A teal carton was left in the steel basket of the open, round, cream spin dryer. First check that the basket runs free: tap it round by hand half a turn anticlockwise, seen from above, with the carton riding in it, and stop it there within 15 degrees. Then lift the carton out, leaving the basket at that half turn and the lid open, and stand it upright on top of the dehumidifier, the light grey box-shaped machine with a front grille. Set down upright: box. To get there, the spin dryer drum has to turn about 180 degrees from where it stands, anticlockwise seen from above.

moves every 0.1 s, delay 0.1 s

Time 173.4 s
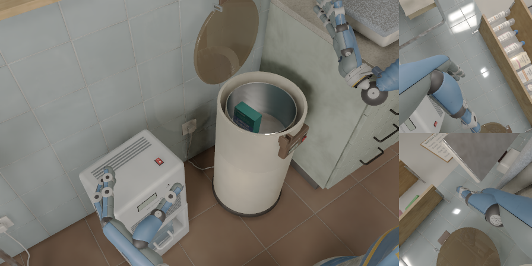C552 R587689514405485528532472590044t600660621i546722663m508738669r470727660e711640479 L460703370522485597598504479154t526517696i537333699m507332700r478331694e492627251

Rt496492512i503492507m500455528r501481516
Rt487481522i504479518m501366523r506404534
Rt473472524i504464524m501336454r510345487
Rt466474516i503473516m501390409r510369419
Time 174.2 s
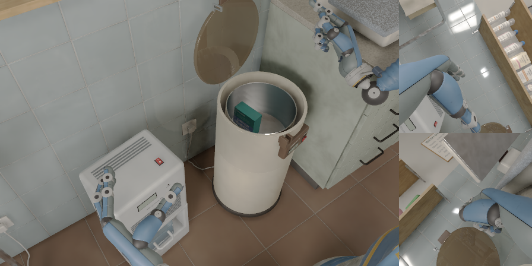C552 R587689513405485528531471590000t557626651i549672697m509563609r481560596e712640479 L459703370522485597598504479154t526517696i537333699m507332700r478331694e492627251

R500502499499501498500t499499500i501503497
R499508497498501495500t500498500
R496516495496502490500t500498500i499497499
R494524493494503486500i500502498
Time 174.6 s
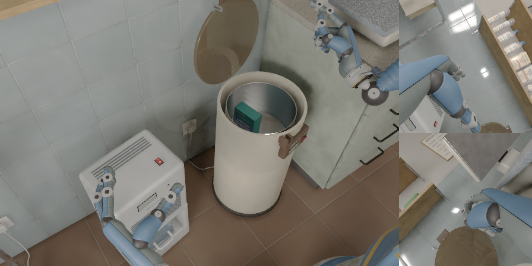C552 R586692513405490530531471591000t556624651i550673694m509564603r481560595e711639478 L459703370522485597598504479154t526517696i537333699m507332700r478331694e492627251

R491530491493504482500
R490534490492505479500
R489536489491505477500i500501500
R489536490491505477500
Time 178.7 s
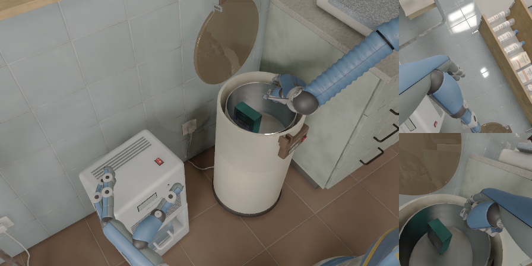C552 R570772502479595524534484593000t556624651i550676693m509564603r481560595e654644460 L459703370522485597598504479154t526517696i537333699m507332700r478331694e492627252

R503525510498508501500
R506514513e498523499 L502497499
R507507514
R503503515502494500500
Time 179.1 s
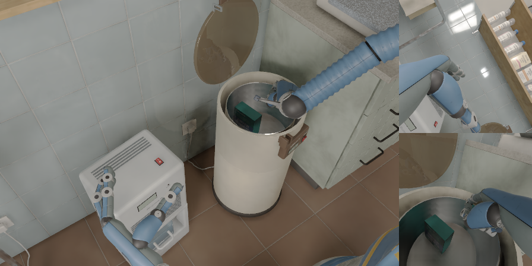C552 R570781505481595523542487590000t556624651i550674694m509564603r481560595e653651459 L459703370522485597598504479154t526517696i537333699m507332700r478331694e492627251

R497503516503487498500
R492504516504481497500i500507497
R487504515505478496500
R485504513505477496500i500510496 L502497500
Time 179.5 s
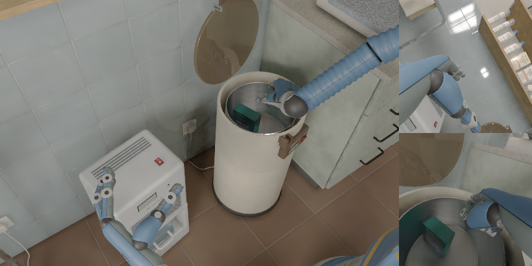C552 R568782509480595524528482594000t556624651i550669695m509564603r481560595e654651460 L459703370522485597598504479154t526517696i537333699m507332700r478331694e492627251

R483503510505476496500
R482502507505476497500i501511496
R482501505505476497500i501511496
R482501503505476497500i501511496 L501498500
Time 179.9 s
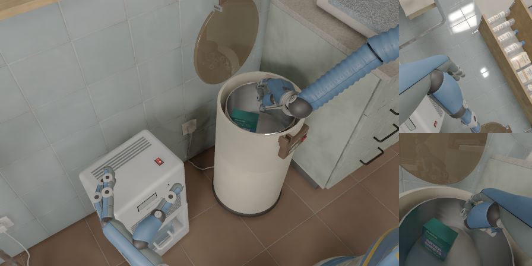C552 R562784511478595524501476597000t556624651i549670695m509564603r481560595e654650460 L460703370522485597598504479154t526517696i537333699m507332700r478331694e492627252

R482500501505476496500i501512496
R483499498505476496500i502512496
R484498496505476496500i502513495
R485498493505476496500i503515494e505502503
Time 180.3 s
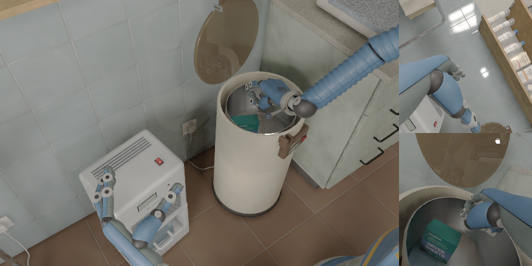C552 R556785510477594523474471592000t556624651i549671695m509564603r481560595e654649460 L459703370522485596598504479154t526517696i537333699m507332700r478331694e492627252

R485498491505476496500e506501503
R486497489505476496500i504516493 L502497500
R488497487505476496500i504517493
R491496485504475496500i505518493
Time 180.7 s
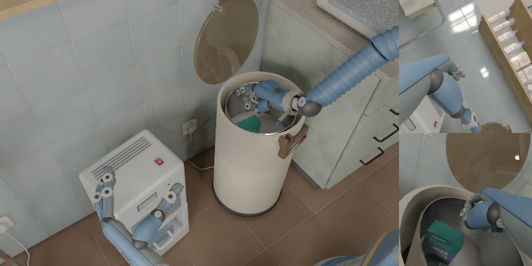C552 R552785506475594523449468580000t556624651i548672694m509564603r481560595e657649462 L460703370522485597598504479154t526517696i537333699m507332700r478331694e492627252

R493495484504475496500
R494494482504475496500i506518492
R496493481504475496500
R499493481505474495500i507518491
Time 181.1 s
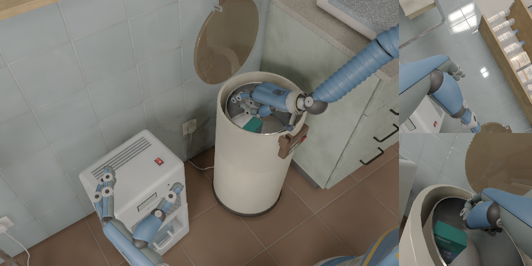C552 R551785500474594521428467561000t556624651i548674695m509564603r481560595e661647464 L460703370522485597598504479154t526517696i537333699m507332700r478331694e492627252

R502493480505474495500
R504492479505473495500
R507492479504474495500i508518491
R510491480504473496500
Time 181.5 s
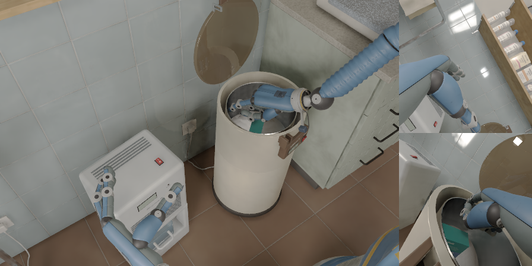C552 R553785494474595520413469538000t556624651i549675693m509564603r481560595e667645468 L459703370522485596598504479154t526517696i537333699m507332700r478331694e492627252

R512491480504473496500
R515490482504473496500i508516492
R516490483504473496500
R518490484504473496500i508515493
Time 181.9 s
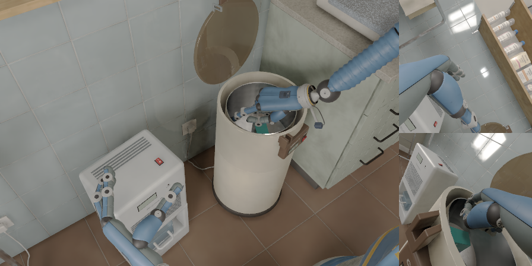C552 R558783490475595518404473511000t556624651i550677692m509564603r481560595e679645473 L459703370522485596598504479154t526517696i537333699m507332700r478331694e492627252

R520490486504474496500i508514493
R519491489504476496500
R517491491504479497500i508513494
R513493492503483498500i508511494 L501498499
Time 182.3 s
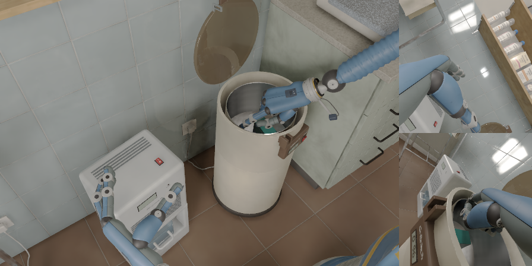C552 R565781488476596517403479485000t556624651i550679692m509564603r481560595e694652477 L460703370522485596598505479154t526517696i537333699m507332700r478331694e492627251

R509494492501487499500i507510495
R505495492i507509495
R501496492500494501500i507508496
Ri506507496
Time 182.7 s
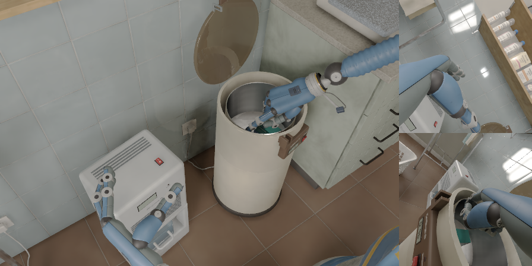C552 R568781488477596516405482475000t556624651i551680692m509564603r481560595e702660478 L459703370522485597598504479154t526517696i537333699m507332700r478331694e492627251

Ri505507497
Ri505506497
Ri505506497
R501495496 L505498503500501502500t500492502i500508501m500508500r500508500
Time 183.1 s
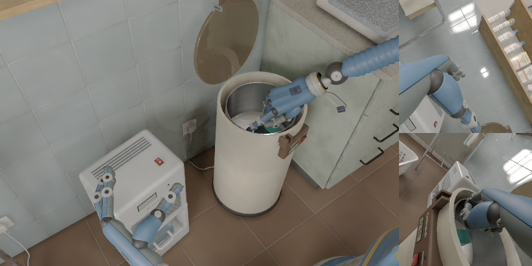C552 R568780488476596516405481474000t556624651i551678692m509564603r481560595e703660478 L459703370522485597598504479154t526517696i537333699m507332700r478331694e492627251

R505494504i504506497 L510500509499503505500t500489502i500512501m500512500r500512500
R507483509 L518503519497505510500t500489501i500512500m500512500r500512500
R507465511i503504498 L526506529496508514500t500489500i500511500m500512500r500512500
R505447509i499499500 L532508537494510518500t500490499i500512500m500512500r500512500
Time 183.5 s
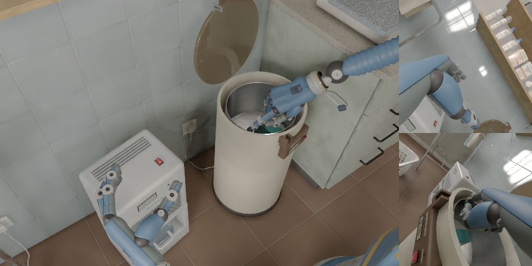C552 R569778489476596516406481472000t556624651i555683690m509564603r481560595e707661478 L463704374526488596596510475132t527505698i537347700m507345699r478345694e491629254

R504434507i496494503 L536509542494511520500t500490500i500513500m500512500r500512500
R504428504499501500500i496494503 L538510544493512522500t500489500i500512500m500512500r500512500
R508426501499503499500i497496502 L539510545493512522500t500488500i500512500m500512500r500512500
R516430498500505499500 L539509544493511522500t500490500i500512500m500512500r500512500
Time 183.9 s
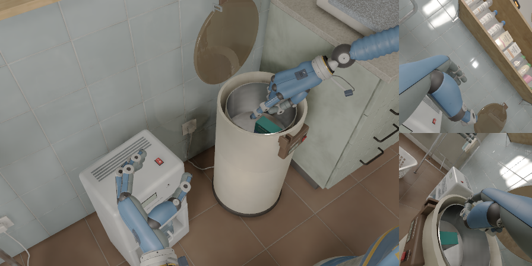C552 R571759492475595516406480472000t556624651i551677693m509564603r481560595e712645479 L474708387539501592588529462101t527490698i537364700m507362700r478361694e488631266

R526436496500507499500i499499500 L538508543493511520500t500490500i500505500m500510500r500505500
R536446493500507499500 L537508541493510520500t500491500i500504500m500505500r500505500e498491546
R547456491500507499500 L536508541493510519500t500499500i500503500m500501500r500504500e500490546
R555466488500507498500 L536508542493511520500t499500500i500502500m500501500r500503500e502489548
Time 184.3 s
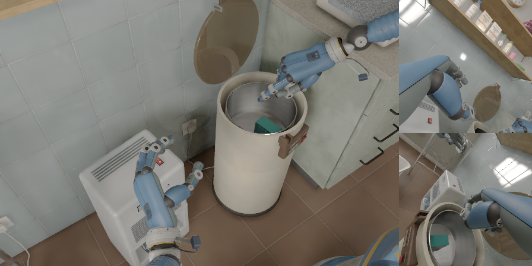C552 R578739491475595519404479479000t556624651i550676693m509564603r481560595e718619475 L486713401548517586574545450079t527478698i537373700m507373700r478371694e487628280

R562474487500508498500 L538509543493511521500t500497500i500502500m500502500e504487552
R567480485500508497500 L539508545493512521500t501486498i500507499m500505499e506486553
R570483485500509497500 L541509545493511522500t500498500i500501500m500501500
R572485484500508496500e518446468 L541509546493511522500i500497500m500499500
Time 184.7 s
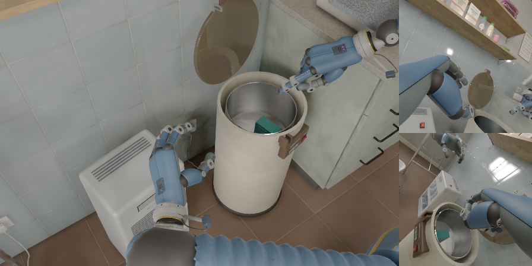C552 R598730487475595522403478488000t556624651i550676693m509564603r481560595e725597466 L499717415553535577555556438067t527471697i537379699m507376699r478373694e488623296

R572485485500509496500 L542509546493511522500
R572485485500508496500 L542509546493511522500
R570485486500508496500 L542509546493511522500
R566486486499508497500 L542509546494512522500
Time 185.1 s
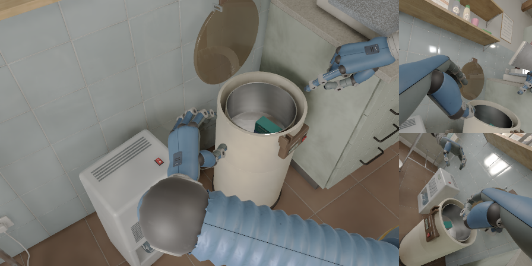C552 R621725483478594525403478497000t556624651i550676693m509564603r481560595e736582455 L512722429552553567532561427076t526476698i537374699m507374699r478373694e493617313

R557488488499507497500 L542509547494512522500
R545491490499506497500 L542509547494512523500
R529494494 L543509547494511523500e533481555
L543509546494511523500e536482554
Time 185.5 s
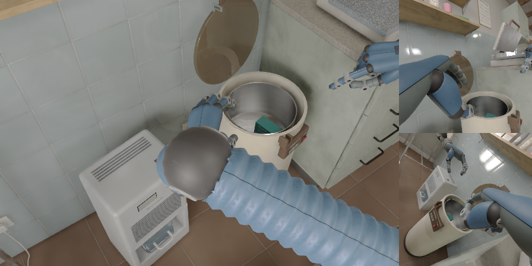C552 R638722479480594526403478504000t556624651i550676693m509564603r481560595e747577447 L525727444546569556506560420076t526476698i537374699m507374699r478373694e502610331

L543510546494511522500e539484553
L542510546494511522500
L543510546495511522500
R500498498 L543509545495511523500
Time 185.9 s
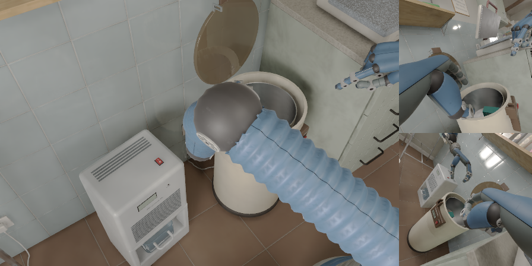C552 R641722479482595526402480505000t556624651i550676693m509564603r481560595e746576446 L538732459534583544481552417076t526476698i537374699m507374699r478373694e516605348

L544510545495511523500
L544510545495511523500
L543513545495511522500
L542517544495511522500
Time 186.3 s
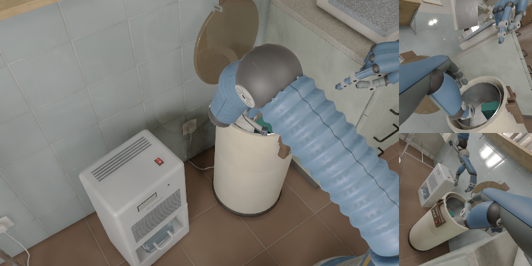C552 R641722479483595526402481505000t556624651i550676693m509564603r481560595e745575446 L551737473518592534458539418076t526476698i537374699m507374699r478373694e535601365

L540524541495511522500
L537531537496511523500e561523545
L532540531496511523500e554531540
L527546526497511522500e541539534
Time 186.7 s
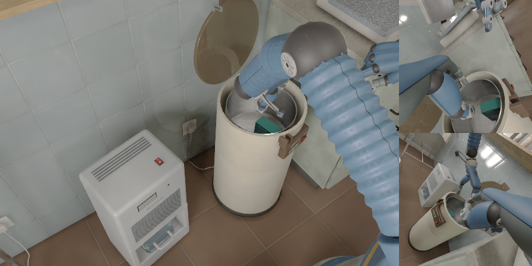C552 R641722479483595526402481505000t556624651i550676693m509564603r481560595e745575446 L563746486499597525439520423076t526476698i537374699m507374699r478373694e556606380

L520550519497510520500e525545527
L514551513498508516500e514546520
L507545506500505511500e504543515
L502535502e497537510
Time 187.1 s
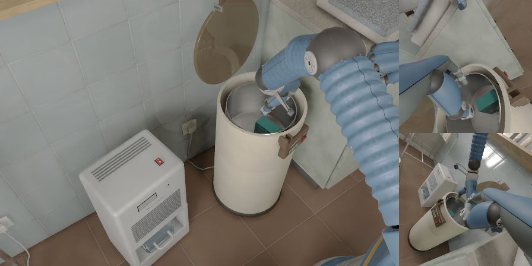C552 R641722479483595526402481505000t556624651i550676693m509564603r481560595e745575446 L568763492481596520428501430076t526476698i537374699m507374699r478373694e564618388

L499521500e493526505
Le493517502
hold
hold
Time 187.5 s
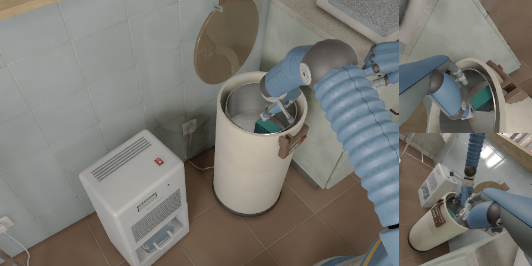C552 R641722479482595526402480505000t556624651i550676693m509564603r481560595e745575446 L568770493478595522428499431076t526476698i537374699m507374699r478373694e562623388

hold
L500499498
hold
hold
R499498498 L500498496
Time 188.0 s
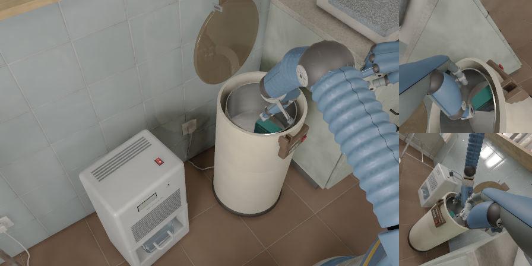C552 R641722479482595525402480505000t556624651i550676693m509564603r481560595e745575446 L568770493479595522428500431076t526476698i537374699m507374699r478373694e561623388

R498498497 L500497496
hold
hold
L499498498
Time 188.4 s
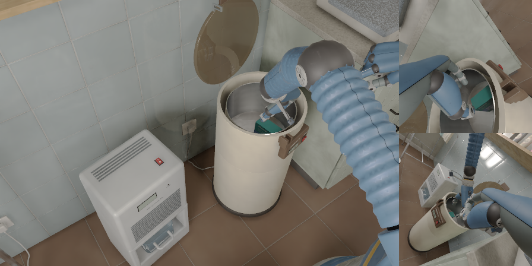C552 R640721479482595526402480505000t556624651i550676693m509564603r481560595e744574446 L569770493479595522428500431076t526476698i537374699m507374699r478373694e561623388

hold
hold
L500506498499500499500
L500515498498500498500
L500528499496500497500e507537510
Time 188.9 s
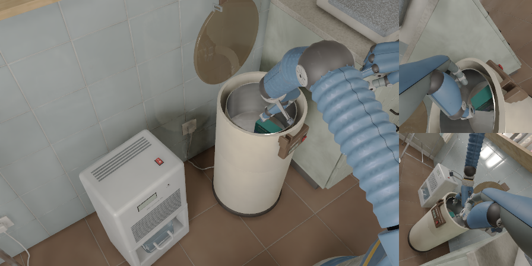C552 R640721479482595526402480505000t556624651i550676693m509564603r481560595e744574446 L568772493480596521428500431076t526476698i537374699m507374699r478373694e562624389

L501537499496500496500e504548511
L499544500496500496500e502556509
L499547499496500496500t500495500i500504500m500504500r500504500e505560508
Re502506505 L500545499i500505500m500505500r500505500e504558506
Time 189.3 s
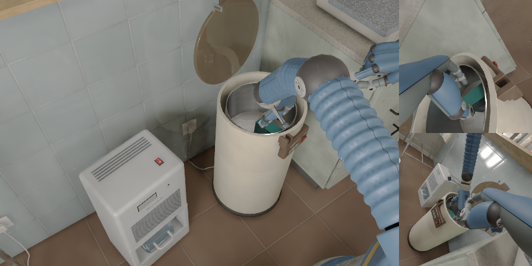C552 R640722479482595526402480505000t556624651i550676693m509564603r481560595e744574446 L569785493485598516427499431074t526475698i537375699m507375699r478374694e563639392

L500540499t500495500m500505500r500505500e503551503
L500530499501499500500t500496500i500504500m500505500r500505500e501540501
L500521499t500500499i501500500m500499500r500504500e500531500
L500511499t500496499i500502500m500501500r500503500e501521500
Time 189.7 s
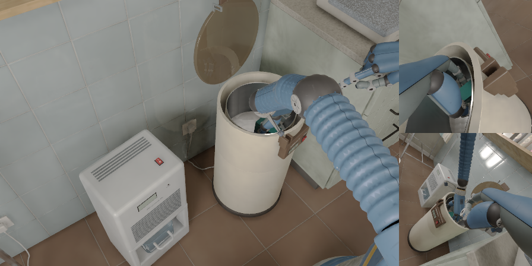C552 R640721479482595526402480505000t556624651i550676693m509564603r481560595e744574446 L569797493486598514427499431063t527470698i537380699m507381699r478380694e564651392

Lt500498500i500503500m500502500
Lt500496500i500502500m500502500
L499498498t500499500i500502500m500502500r500503500
Lt500497500i500504500m500504500r500505500
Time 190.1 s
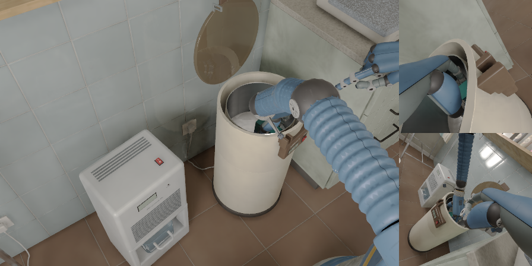C552 R640721479482595525402480505000t556624651i550676693m509564603r481560595e744574446 L569799493486598514428500431058t527467698i537382699m507382699r478383694e564652392

Lt500497500m500504500r500505500
Li500504500m500504500r500505500
Lt500497500i500504500m500504500r500505500
Lt500497500i500504500m500504500r500505500
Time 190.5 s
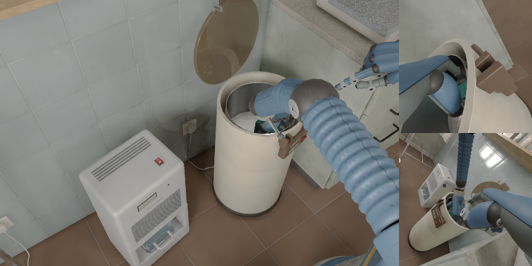C552 R640722479482595525402480505000t556624651i550676693m509564603r481560595e744574446 L569799493486598515428500431050t527464698i537388699m507388699r478389694e563652392

Lt500497500i500504500m500504500r500505500
Lt499502500i500504500m500504500r500499500
Lt500498500i500501500m499500500r500501500
Lt500490498i500502499m500500499r500502499
